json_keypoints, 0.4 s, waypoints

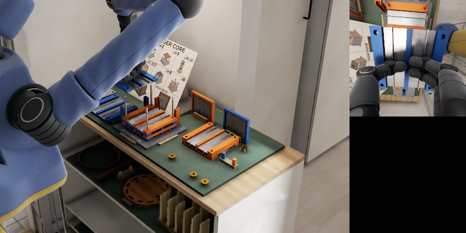R 606 41 222, 0 0 -100, -100 -1 0, 5, tips 0 -15 159, 15 12 160, -15 13 160. Camera -580 -1558 1247, 57 64 -52, 75 -67 0
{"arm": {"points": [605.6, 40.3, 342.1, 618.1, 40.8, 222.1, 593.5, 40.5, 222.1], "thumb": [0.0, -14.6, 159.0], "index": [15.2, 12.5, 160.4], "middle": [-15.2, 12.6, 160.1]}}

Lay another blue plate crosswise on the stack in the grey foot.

{"arm": {"points": [617.2, -53.8, 330.3, 627.1, -53.9, 210.3, 607.1, -54.1, 210.4], "thumb": [0.0, -8.9, 155.7], "index": [15.2, 9.2, 158.9], "middle": [-15.2, 9.3, 157.9]}}
